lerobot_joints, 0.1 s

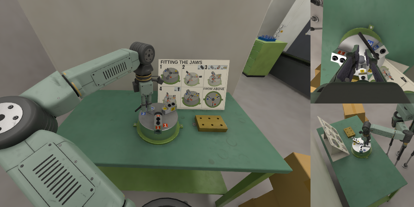R joints -78 112 76 104 65 97 27, 650 165 162, 0 0 -100, 85 53 0, 17. Torso joints 607. Base. Camera 239 20 529, 76 18 -63, 23 -97 0
{"j1.pos": -78.2, "j2.pos": 111.9, "j3.pos": 76.0, "j4.pos": 104.2, "j5.pos": 65.2, "j6.pos": 97.2, "j7.pos": 27.4, "grip.pos": 14, "t1.pos": 607.3, "forward.pos": 0.0, "left.pos": 0.0, "turn_left.pos": 0.0}

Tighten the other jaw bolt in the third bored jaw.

{"j1.pos": -78.3, "j2.pos": 111.2, "j3.pos": 78.2, "j4.pos": 97.4, "j5.pos": 66.9, "j6.pos": 98.5, "j7.pos": 30.7, "grip.pos": 14, "t1.pos": 607.2, "forward.pos": 0.1, "left.pos": 0.1, "turn_left.pos": 0.0}
